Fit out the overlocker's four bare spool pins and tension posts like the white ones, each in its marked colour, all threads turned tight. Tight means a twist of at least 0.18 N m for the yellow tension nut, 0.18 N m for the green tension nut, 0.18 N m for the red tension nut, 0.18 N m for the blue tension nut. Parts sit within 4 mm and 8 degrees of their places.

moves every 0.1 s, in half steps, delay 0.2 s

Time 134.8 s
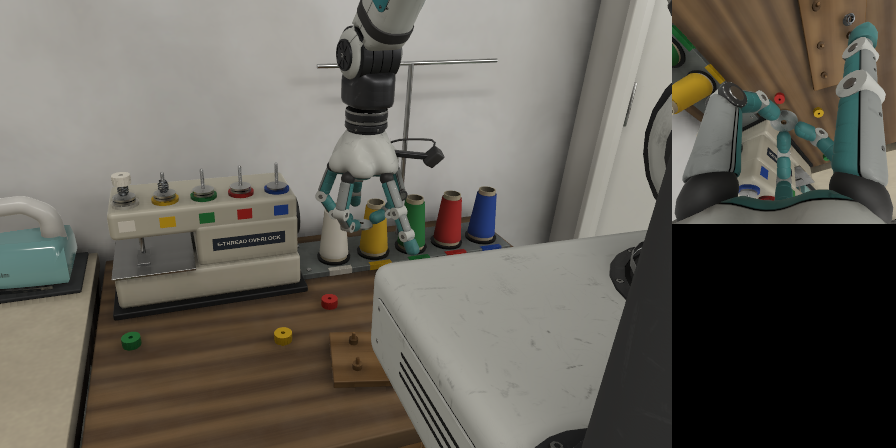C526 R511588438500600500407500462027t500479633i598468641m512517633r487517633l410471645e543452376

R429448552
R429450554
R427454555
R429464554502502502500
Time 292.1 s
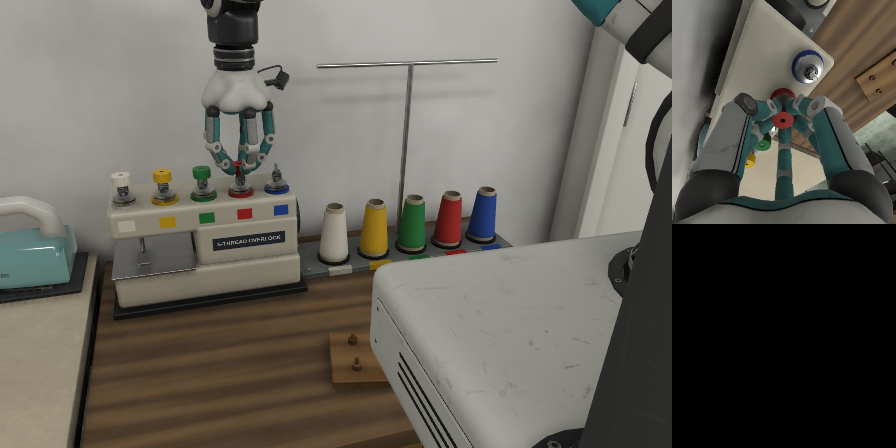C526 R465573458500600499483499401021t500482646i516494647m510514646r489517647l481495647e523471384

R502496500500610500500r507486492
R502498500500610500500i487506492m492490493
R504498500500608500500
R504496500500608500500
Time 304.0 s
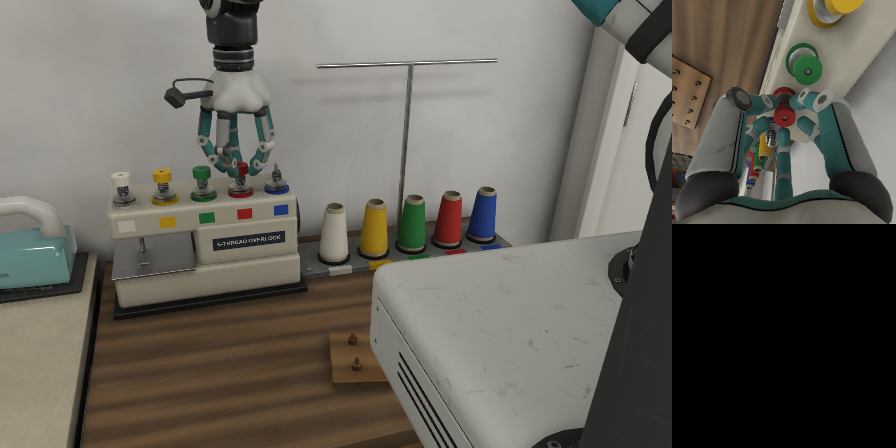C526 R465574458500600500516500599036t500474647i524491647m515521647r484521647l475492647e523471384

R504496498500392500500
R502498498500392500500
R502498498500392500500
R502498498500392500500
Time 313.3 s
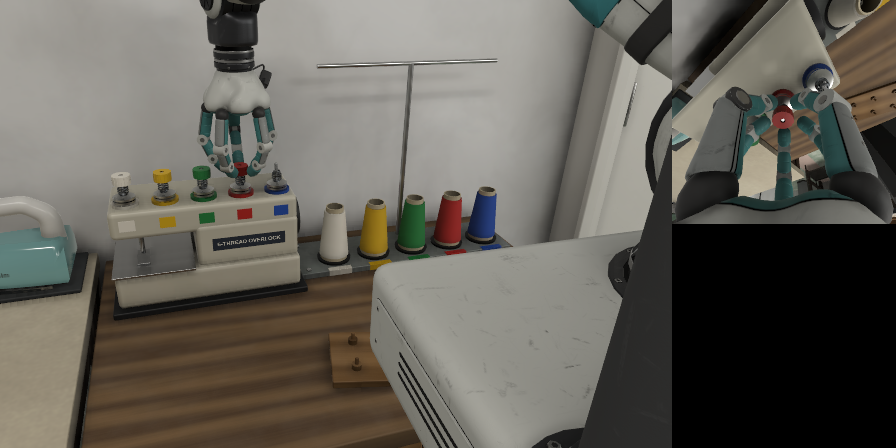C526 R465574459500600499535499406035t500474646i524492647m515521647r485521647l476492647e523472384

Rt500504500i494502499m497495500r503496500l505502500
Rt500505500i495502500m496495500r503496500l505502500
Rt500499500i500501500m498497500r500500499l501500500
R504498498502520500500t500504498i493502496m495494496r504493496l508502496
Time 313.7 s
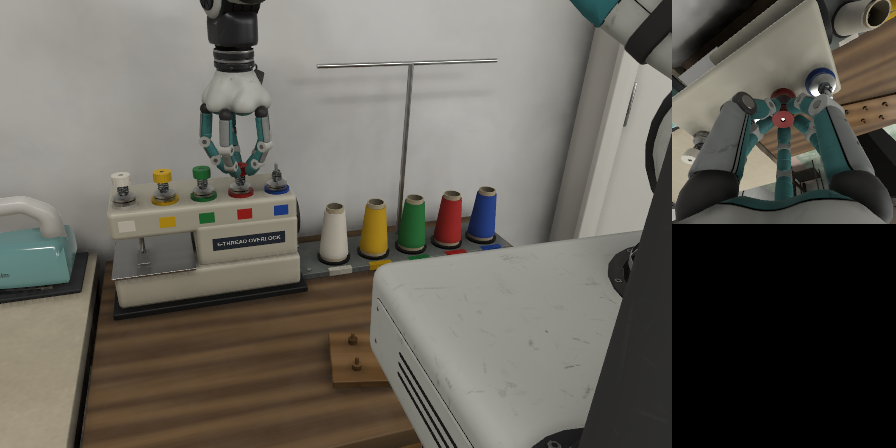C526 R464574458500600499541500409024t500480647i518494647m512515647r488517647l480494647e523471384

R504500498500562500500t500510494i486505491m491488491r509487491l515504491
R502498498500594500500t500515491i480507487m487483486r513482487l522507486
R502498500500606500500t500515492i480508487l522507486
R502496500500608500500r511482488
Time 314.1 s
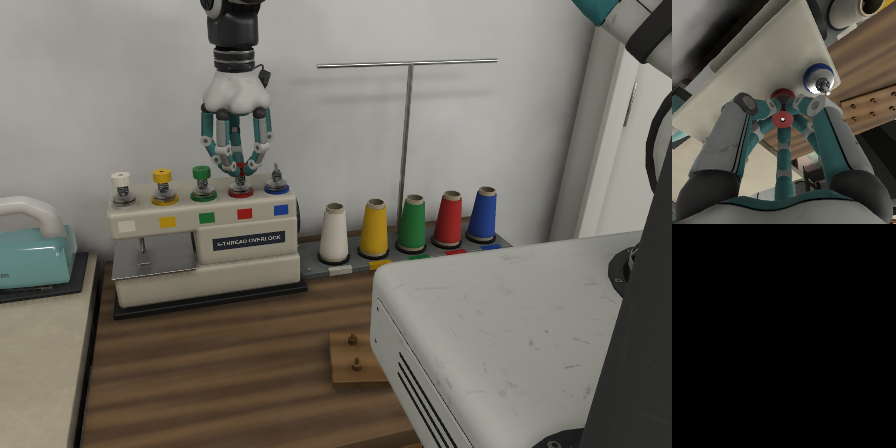C526 R465574458500600500522500402021t500481646i517494647m510514647r489516647l481494647e523471384

R502496500500610500500t500513493l522505487
R502496500500610500500r510481488
R504496500500608500500
R504496500500608500500
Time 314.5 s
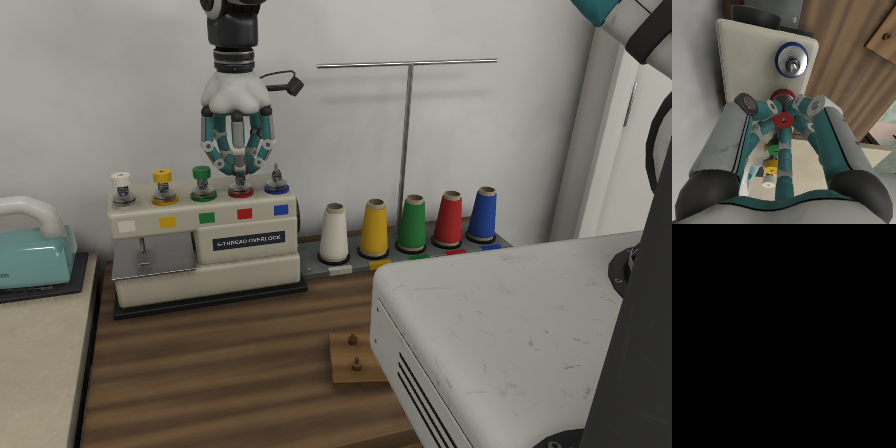C526 R464574458500600500446499416020t500482646i516494646m510514647r490516646l482495647e523471384

R504496500500608500500
R504496500500608500500
R504496500500608500500
R506496501500610498500
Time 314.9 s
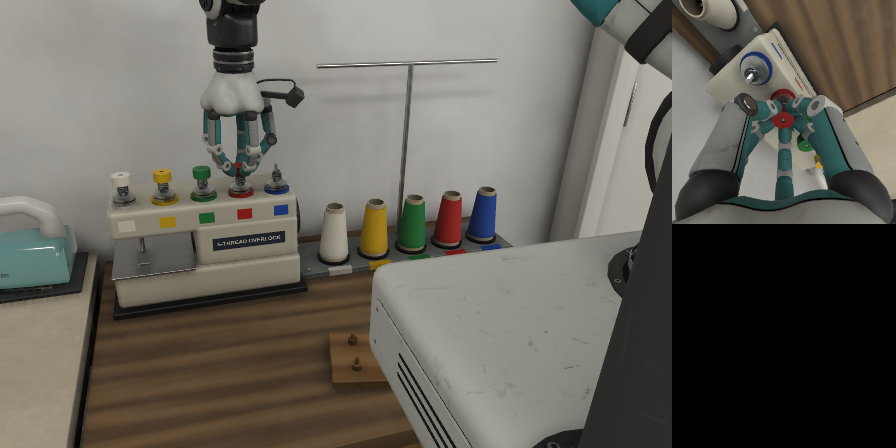C526 R464574458500600500402499479020t500482646i516494646m510514647r490516646l482495647e523471384

R506496501500610498500i481508488m488483487r509480488
R506496501500608500500
R506496501500608500500
R506496501500608500500
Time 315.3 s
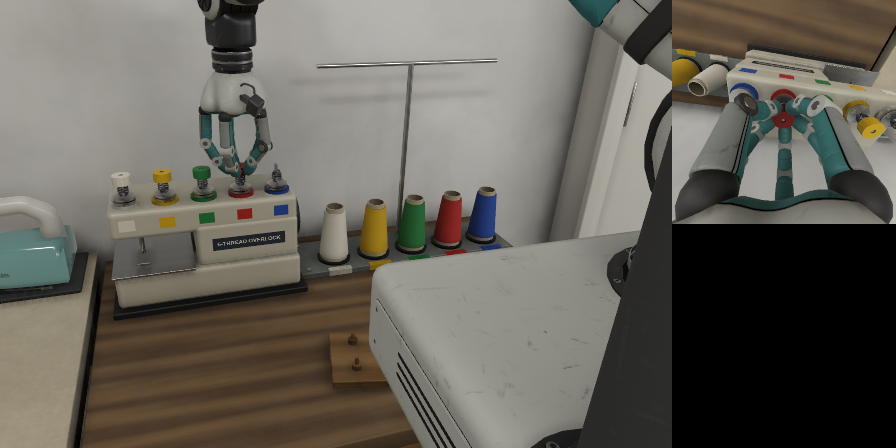C526 R464574458500600500417500555020t500482646i516494646m510514647r490516646l482495647e523471384

R506496501500608500500
R508496499500610500500
R508496499500610500500
R506496499500608500500
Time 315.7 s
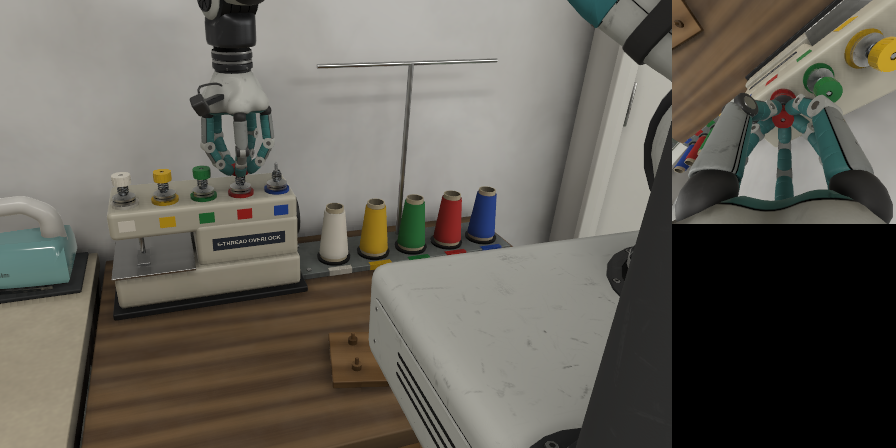C526 R464574458500600500480500598020t500482646i516494646m510513646r490516646l482495647e523471384

R506496499500608500500i481510487m486484487r508481488l522504487
R506496499500610500500
R506496499500610500500
R506496497500608500500
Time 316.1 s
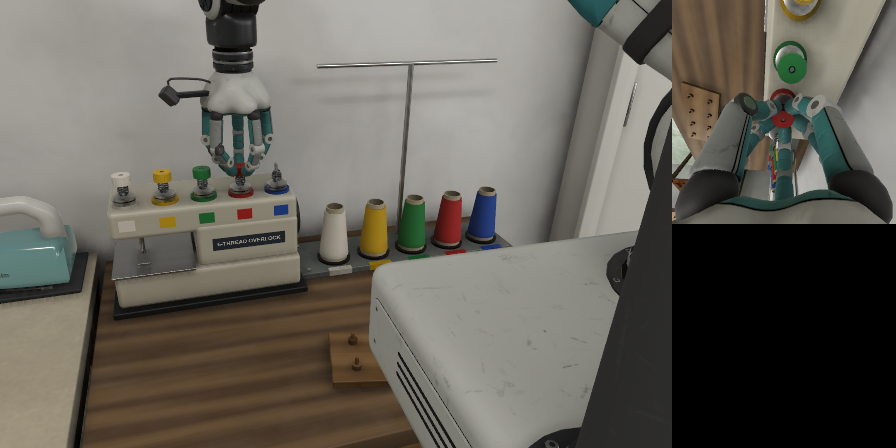C526 R464574459500600500556500583020t500482646i516493646m511513646r490516646l482495646e523471384

R506496499500608500500i482512487m485485487r507480489l522502487
R504496498500610500500
R504496498500600500500i482515487m482488487r505480489l523498487
R504496498500562500500i482516487m481489488r504480490l523495488
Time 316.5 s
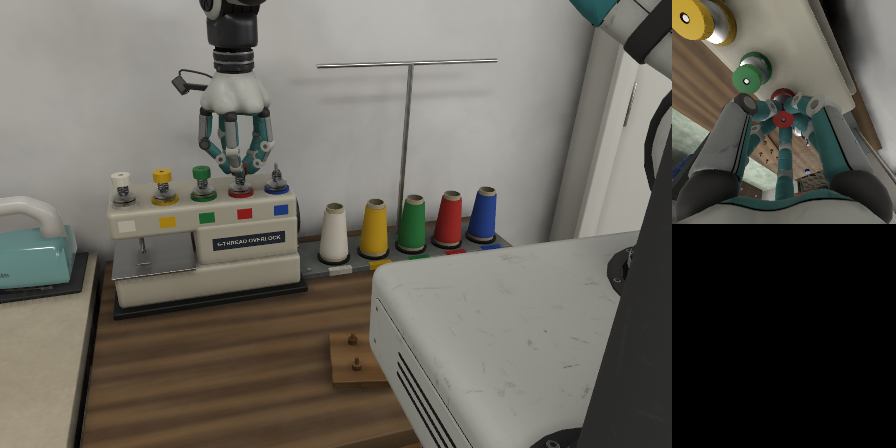C526 R464574458500600500598500518019t500482646i516491646m513511646r491515646l482497646e523471384

R504496498500524500500m479490488l523493488
hold
Rt500514492i482517486m478491488r502480490l524491487
Rt500510495i486511491m485493492r503486493l518494492
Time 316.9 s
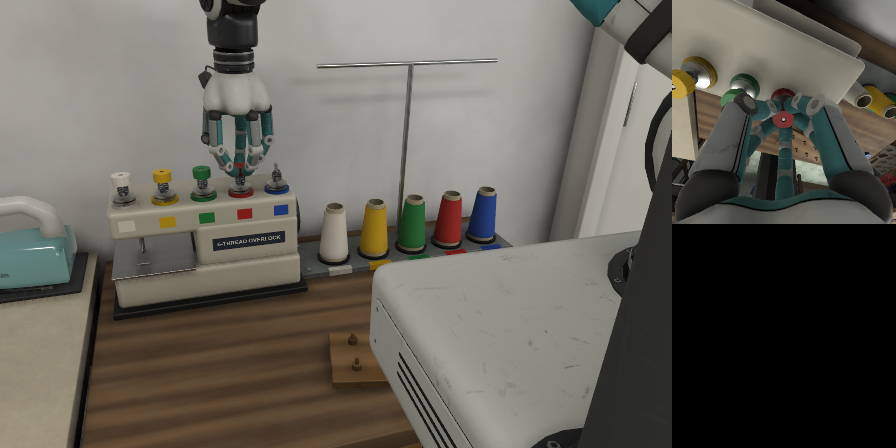C526 R464574458500600500596500472019t500481646i516491646m514510646r492515646l482499646e523471384

R504494500t500503499i496503498m495498498r501496498l505498498
Rt500499500i500498500m501500500r500501500l500501500
Ri500499500m500501500l499500500
Ri501499500m500501500r499500500
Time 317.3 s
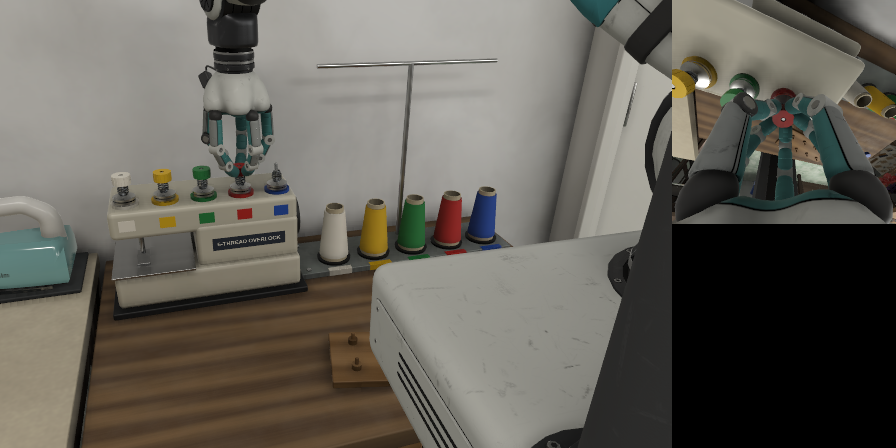C526 R464574458500600500596500472020t500481646i517492647m514510646r492515646l482498646e523471384

Rt500500499m500501499r499500499l500499499
R502496498t500498499i503499499m502503499r498502499l498498499
Rt500495499i506499500m503507500r495505500l495495499
Rt500494500i506500500m501508501l495494500
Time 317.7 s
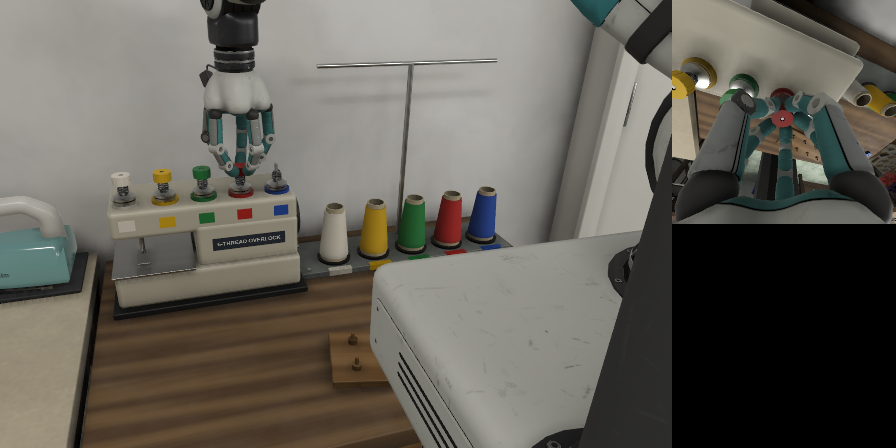C526 R465574458500600500596500471024t500478647i518491647m515511646r491517646l479499647e523471384

Rt500497500i505501500m500507501r496503501l497495500
R506484497
R512456497t500501500i501501500m499503500l501499500
R535446495500492500500r499500500
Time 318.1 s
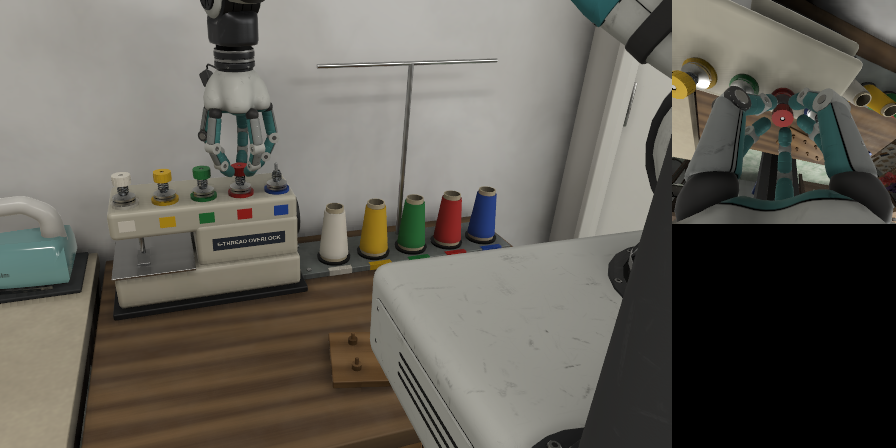C526 R465573458500600500596500471036t500473646i524491646m516519646r486521646l475492646e523471384

R567464490500476500500
R591492488500466500500
R598510487500462500500
R598522487500460498500
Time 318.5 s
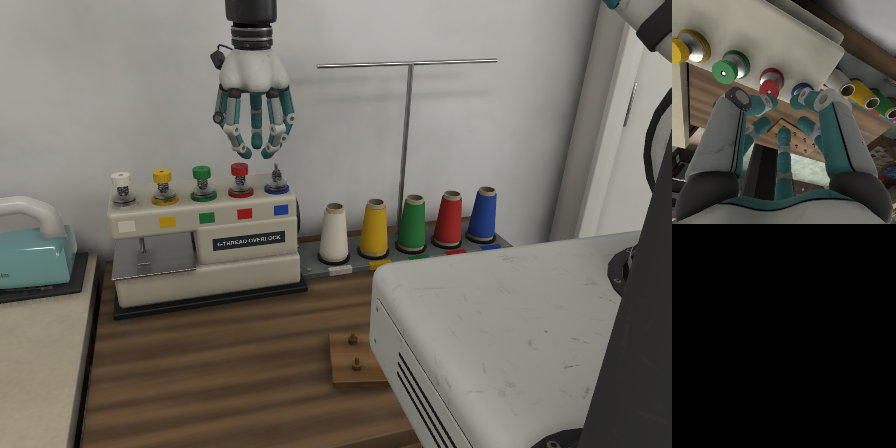C526 R474566457500600500598500482036t500474646i525491646m515521646r485521646l475492646e528464381

R596528487500460498500
R595532489500462500500
R595532489498462500500
R595532489500462500500
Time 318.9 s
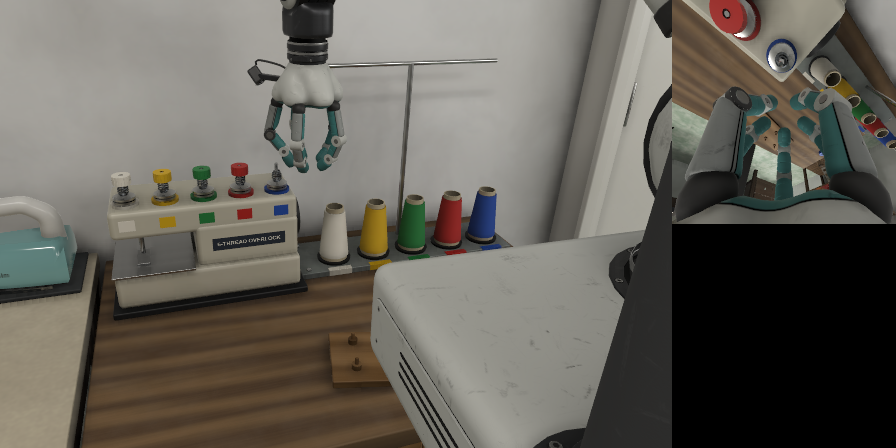C526 R494571455500600500599500511036t500474646i525491646m515521646r485521646l475492646e537457379

R594532487500462500500
R594530487500462498500
R593532489500462498500
R595532489500460500500
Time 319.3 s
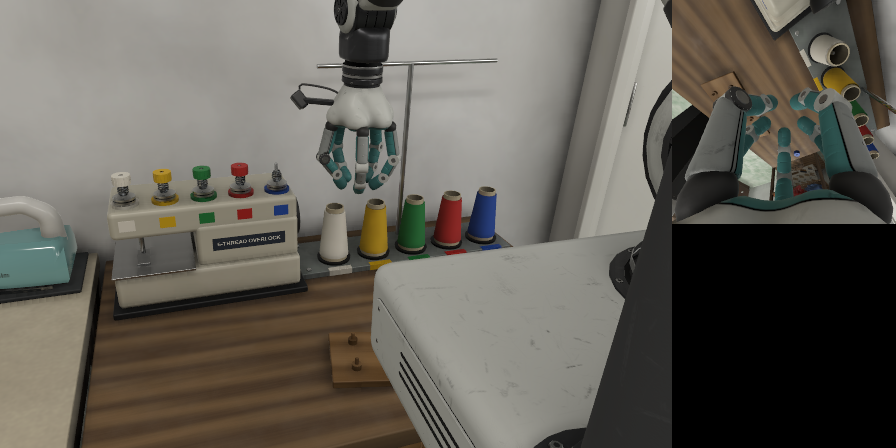C526 R514578453500600500592500538036t500474646i525491646m515521646r485521646l475492646e545453378

R595532489500460500500
R593532489500462500500
R594532487500462498500
R594532487500462498500
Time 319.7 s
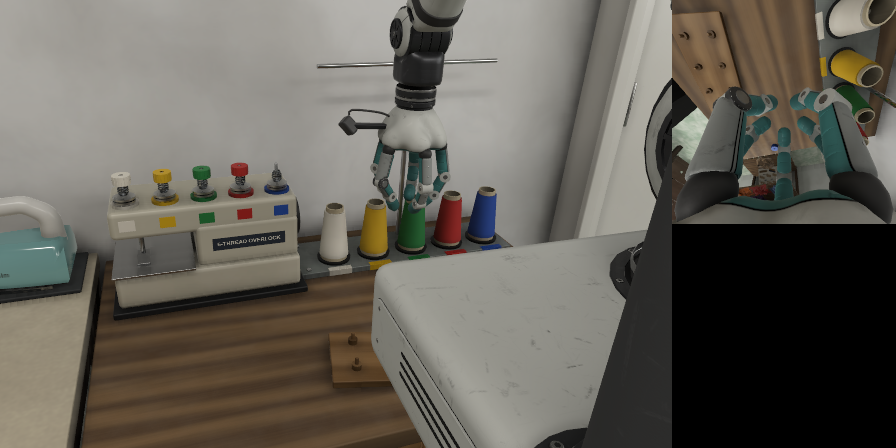C526 R534585451500600500578500563036t500474646i525491646m515521646r485521646l475492646e553452379

R593532489500462500500
R595532489500462500500
R595532489500460500500
R594532487500460498500
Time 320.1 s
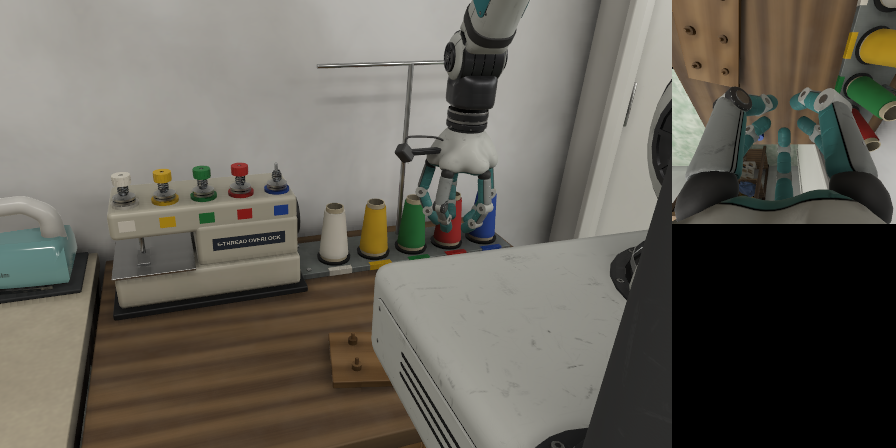C526 R554593449500600500557500582036t500474646i525491646m515521646r485521646l475492646e560453382

R593532489500462498500
R591532488500462500500
R592534486500460500500
R593534489502462498500
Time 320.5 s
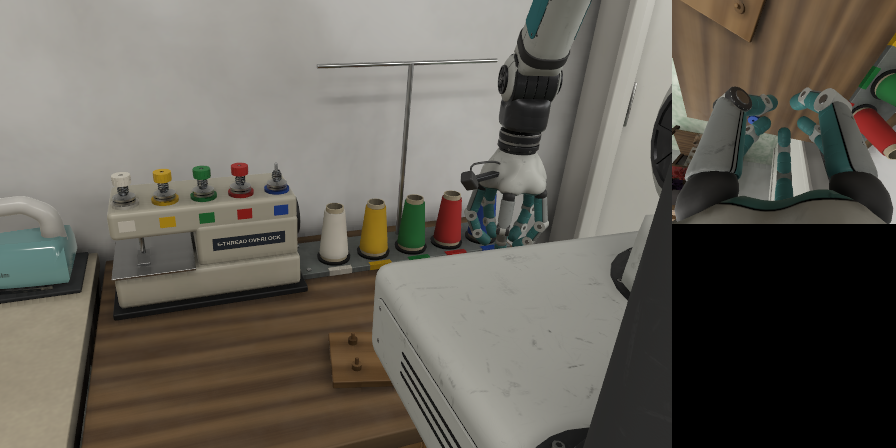C526 R574600447500600500532500595036t500474646i525491646m515521646r485521646l475492646e569455385

R593534489502464498500
R585534490500472500500
R567534490500484500500
R545526492
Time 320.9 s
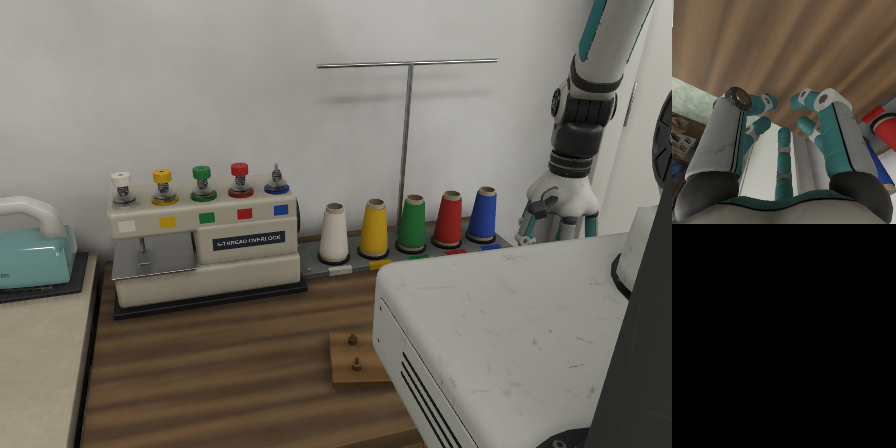C526 R593608444500600500505500600036t500474646i525491646m515521646r485521646l475492646e580459389

R520512496500500498500
hold
hold
hold
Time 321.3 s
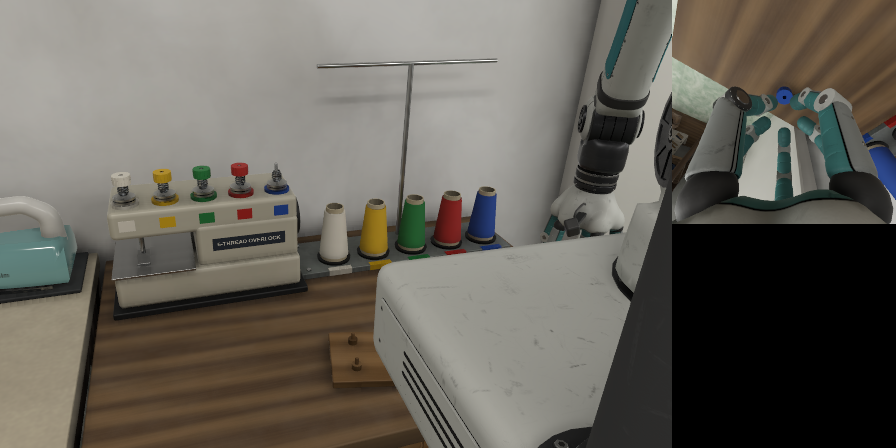C526 R601612443500600500501500600036t500474646i525491646m515521646r485521646l475492646e586463391

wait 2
R498498498
hold
R498498498
hold
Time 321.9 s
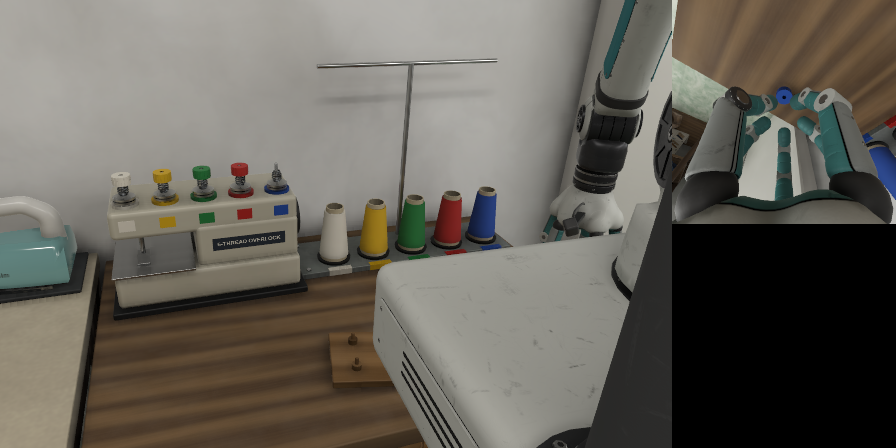C526 R601612443500600500501500600036t500474646i525491646m515521646r485521646l475492646e586463391

hold
R500528498
R500556498
R502566498
R502558498t500501500i499501500m499499500r500499500l501500500
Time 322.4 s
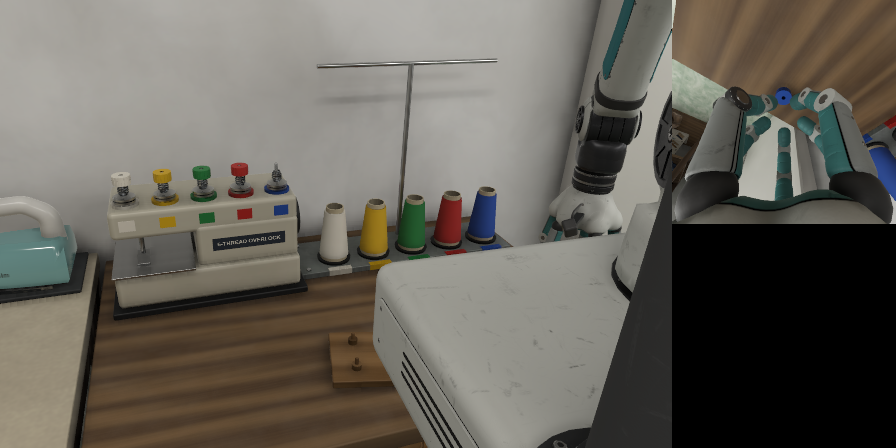C526 R601614443500600500501500600036t500474646i525491646m515521646r485521646l475492646e586465392

R500536498t500504500i496502500m497497500r502496500l504501500
R500514498
R500500500t500504500i496502500m497496500r503496500l504501500
Rt500504500i495501500m498496500r503496500l504501500
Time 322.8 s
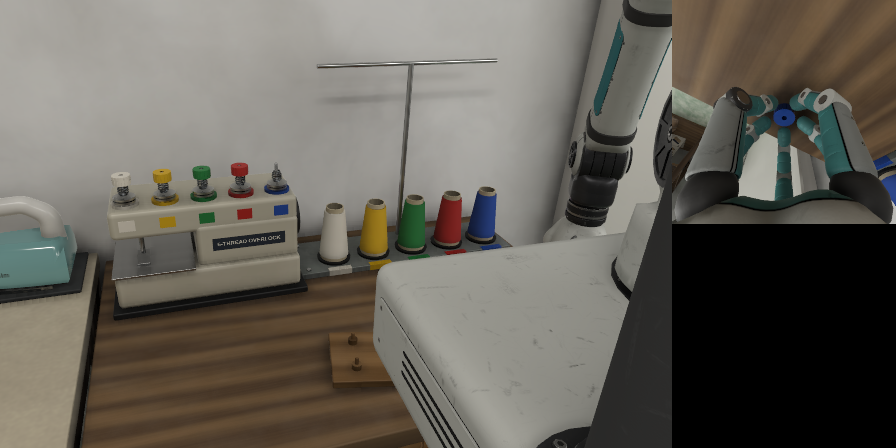C526 R601627443500600500501500600034t500475646i524492646m515520646r485520646l476492646e588473398

Rt500504500i495501500m498496500r503496500l504501500
Rt500504500i495501500m497496500r503496500l504501500
R498496498t500499500i499500500m500500499r501500500l504502500
R490480499t500502499i496501498m498497498r502497498l503501499
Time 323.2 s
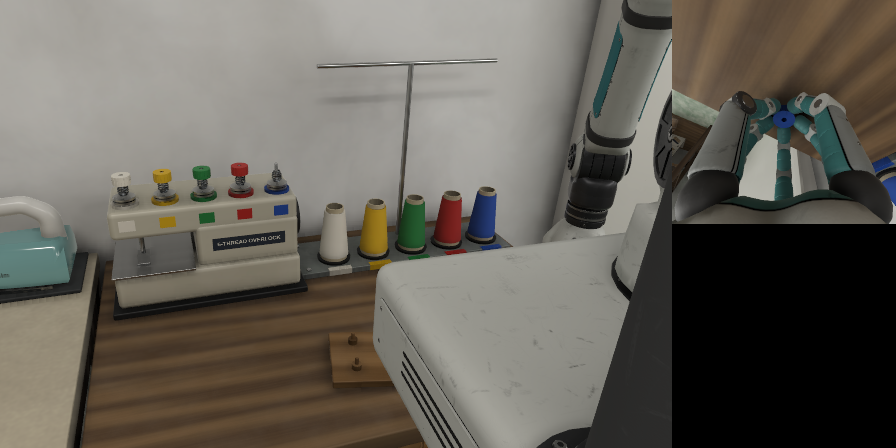C526 R601627443500600500501500600024t500480646i519494647m512517647r488516647l481494646e588473398

R476464502500496500500t500506497i492503495m495493495r505493495l507503496
R447450507500480500500t500510496i487504493m492489494r507489493l511504493
R421444511500460500500
R406442513500448500500t500508496r507490494
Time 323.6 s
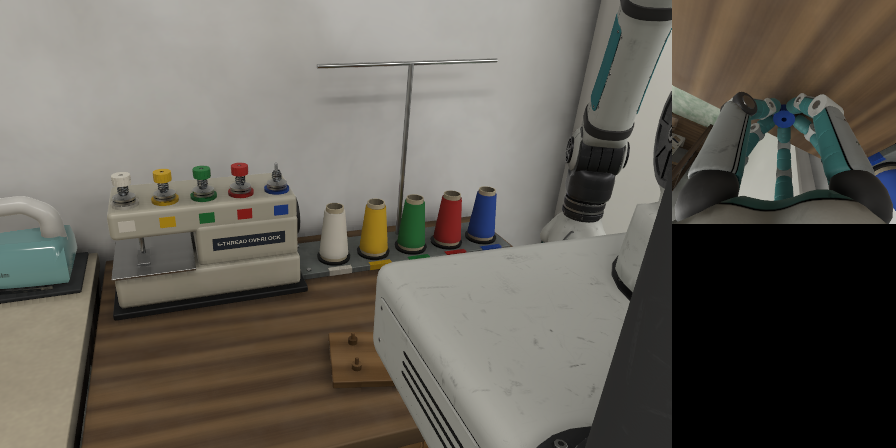C526 R599623444500600500500500600023t500480647i518494647m511516646r489515647l482494647e586471397

R404446513500442500500
R402448513500442500500
R402450513500442502500i488504493m494489494
R402450515500442502500
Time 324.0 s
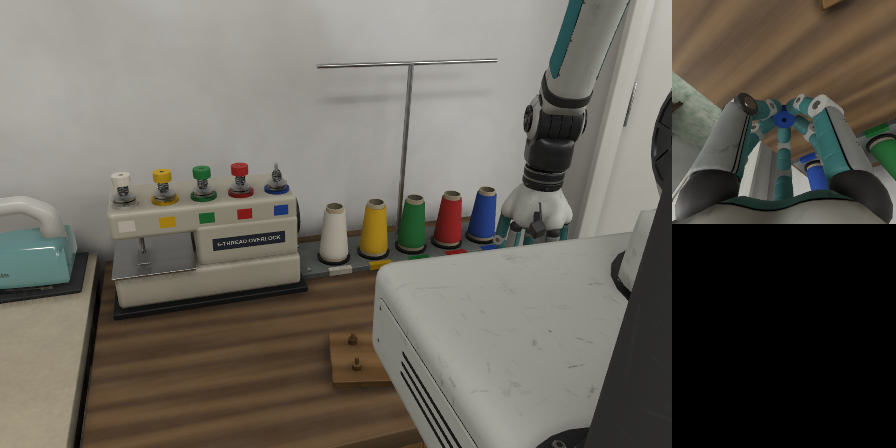C526 R580612447501600500466500594021t500481646i517494646m511516646r490515646l483494646e575463392

R404450515500442502500
R402450515500440500500
R402450515500442500500
R404450513500442502500
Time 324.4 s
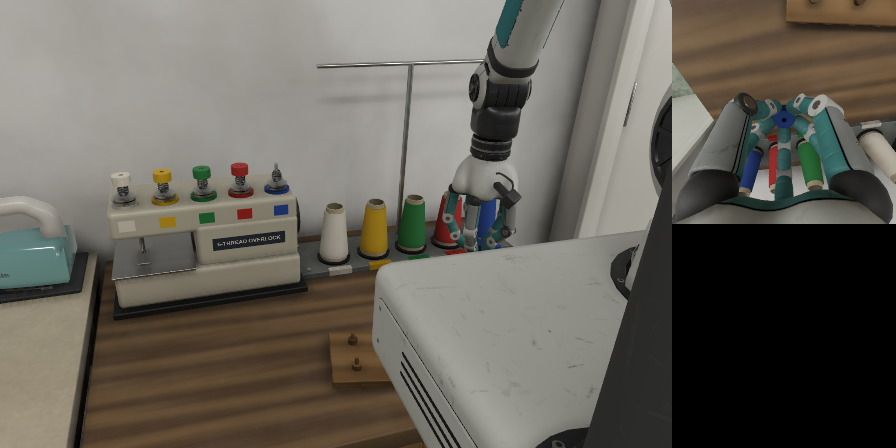C526 R559601450500600500430500571021t500481646i517494646m511515646r490515646l483494646e564458388

R404450515500442502500
R404450515500442500500
R404450515500442500500
R404450515500442502500
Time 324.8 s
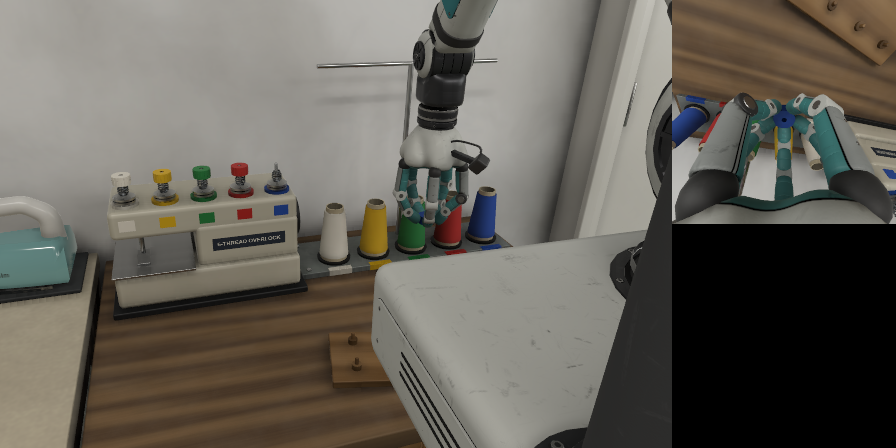C526 R538591453500600500406500535021t500481646i517494646m511515646r490515646l483494646e555455384

R404450515500442502500
R404450513500442502500
R404450513500442500500
R404452515500442500500
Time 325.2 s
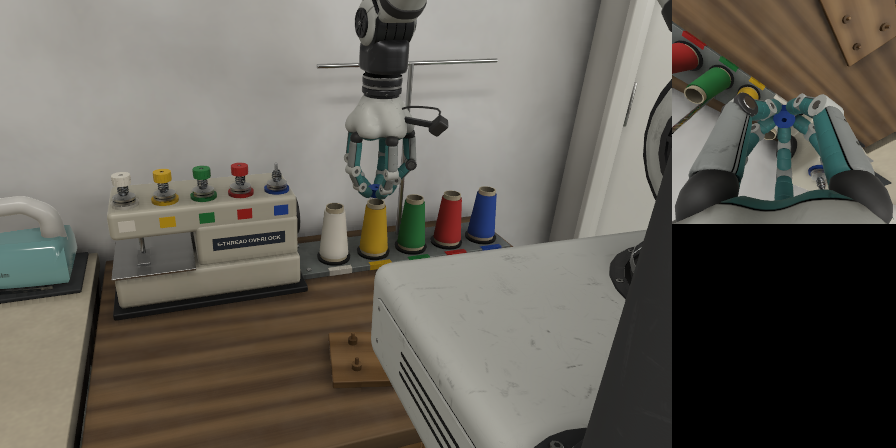C526 R514579457500600500401500487021t500481646i517494646m511515646r490515646l483494646e545455381

R402454515500442502500
R402460515500444502500
R404468513500450502500
R425490511500470500500
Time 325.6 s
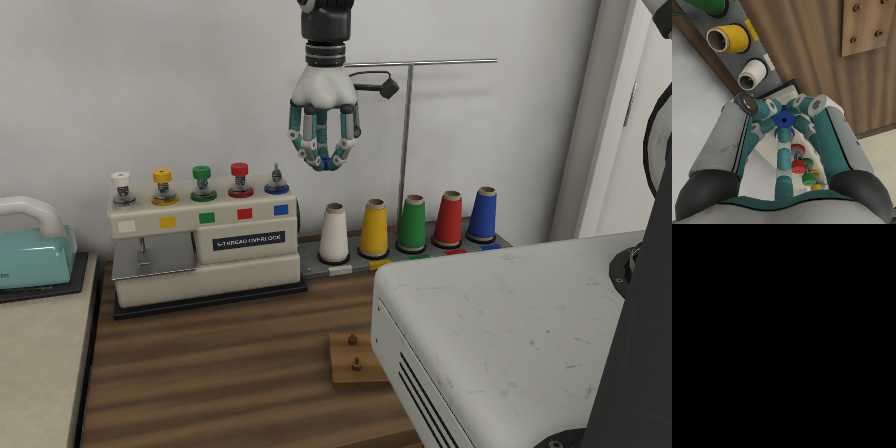C526 R496570460500600500413500451021t500481646i517494646m511515646r490515646l483494646e538458381

R451510507m495489494r505490495
R478512502500498502500
hold
R504498498
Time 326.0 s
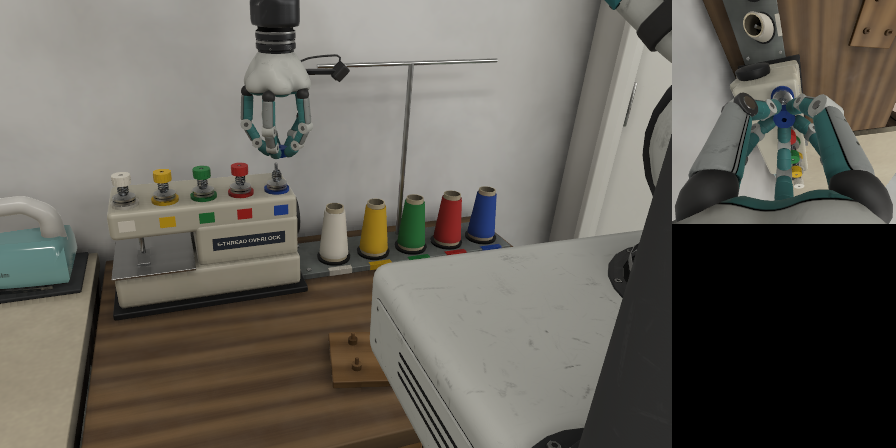C526 R479568462501600500427500432021t500481646i517494646m511515646r490515646l483494646e530465384

hold
hold
hold
hold
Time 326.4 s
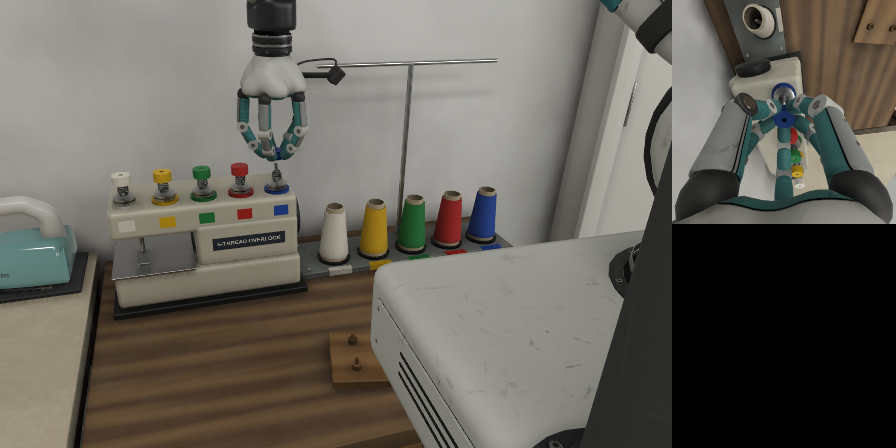C526 R478569463500600500427500431021t500481646i517494646m511515646r489515646l483494646e530466384

R504498498
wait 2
R504496498
hold
R504500500
R502508500
R502510500
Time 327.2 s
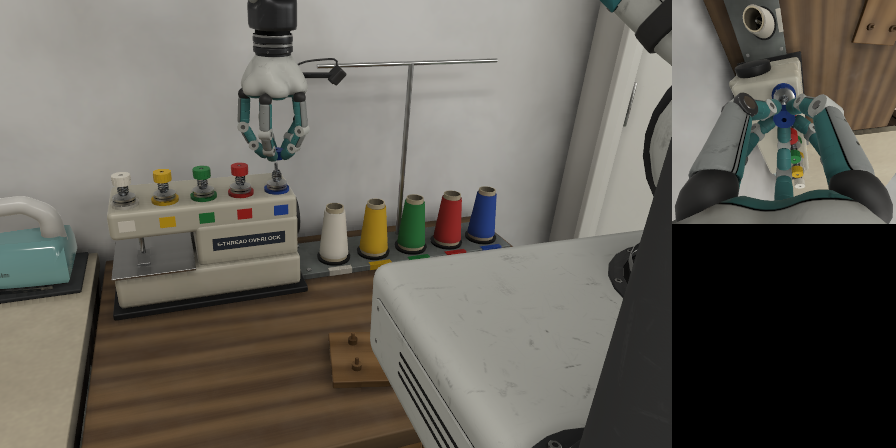C526 R479569463500600500427500431021t500481646i517494646m511515646r489515646l483494646e530465384

R502508498
R502508498
R502514498t500509495i489504494r506490494l510503494
R502512498
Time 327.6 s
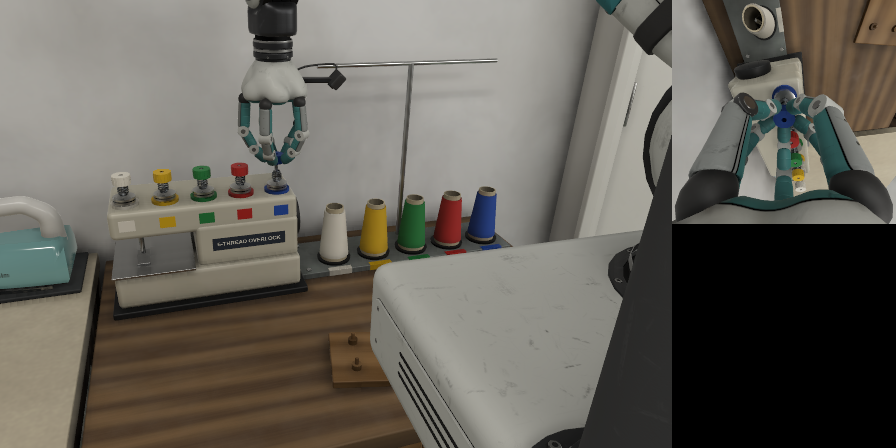C526 R478571463500600500427500431021t500481646i517494646m511515646r489515646l483494646e530466385

R504506498
hold
hold
R502500498500544500500
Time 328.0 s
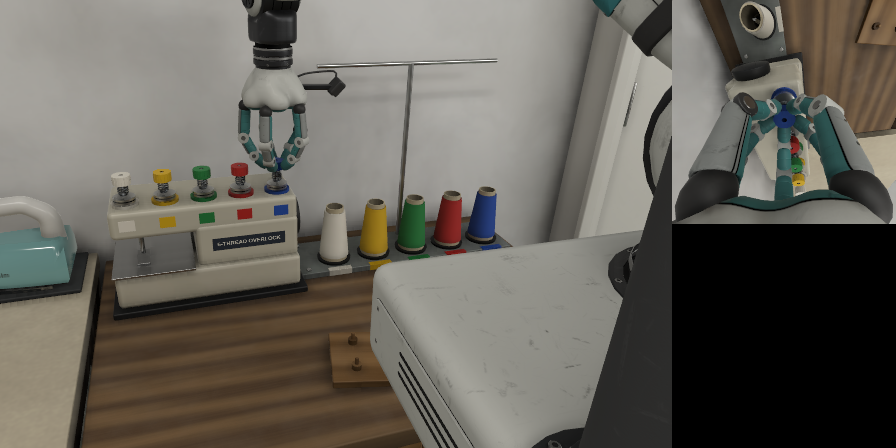C526 R478573463500600500427500431021t500481646i517494646m511515646r489515646l483494646e530467385

R502500498500588500500
R504500498500606500500
R504500498500606500500
R502500498500608500500
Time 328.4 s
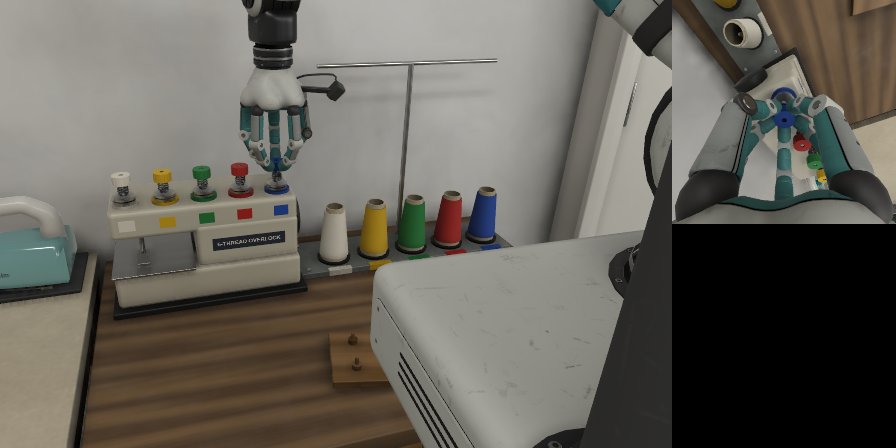C526 R478573463500600500406500465021t500481646i517494646m511515646r490515646l483494646e530467385

R502500498500608500500
R502500498500608500500
R502500498500608500500
R502500498500606500500
